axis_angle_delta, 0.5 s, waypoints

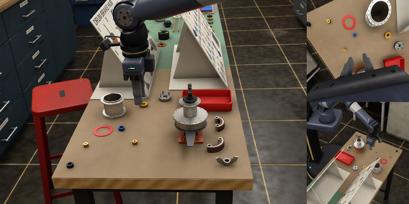R 557 -325 110, 0 0 -100, -35 -94 0, 31. Camera 681 545 573, -16 -86 -48, -97 22 -7

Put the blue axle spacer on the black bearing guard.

position: 5.6 -2.7 -6.0; rotation: -0.44 -0.90 0.00 0.5
